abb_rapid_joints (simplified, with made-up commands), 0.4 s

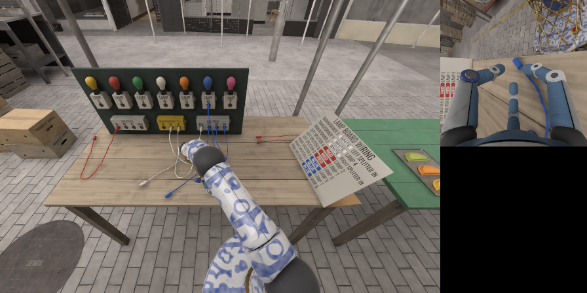R joints -34 70 -6 63 -12 101 -18, 434 144 56, -52 -65 -55, 34 43 -84, 36, tips 0 -26 147, 22 13 147, -23 13 147. Torso joints 568. Base. Head 0 46. Camera 21 151 774, 70 0 -72, 0 -100 0
MoveAbsJ [-34.5,70.4,-6.2,62.6,-12.3,100.8,-17.9], v10, fine, tool0;
g_MoveTo 35.5;
Set_thumb [0.0,-25.8,146.9];
Set_index [22.0,13.1,146.6];
Set_middle [-22.5,12.7,146.8];
Set_torso [568.3];
Set_base [0.0,0.0,0.0];
Set_head [0.1,45.8];

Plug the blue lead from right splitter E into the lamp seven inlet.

MoveAbsJ [-33.1,67.8,-6.6,72.6,-11.8,93.7,-16.4], v150, fine, tool0;
g_MoveTo 36.0;
Set_thumb [0.0,-26.6,146.5];
Set_middle [-21.9,12.6,147.0];
